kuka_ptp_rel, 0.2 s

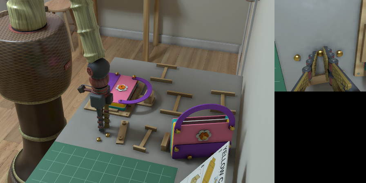R joints 31 33 45 83 1 19 -32, 477 -271 22, 0 1 -100, 1 100 1, 15. Torso joints 357. Base. Camera 926 -1307 973, -23 79 -57, 96 28 0

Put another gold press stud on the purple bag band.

PTP_REL {A1 -0.10, A2 -1.77, A3 -0.17, A4 1.28, A5 -0.03, A6 0.64, A7 0.13}
GRIP(0.0)
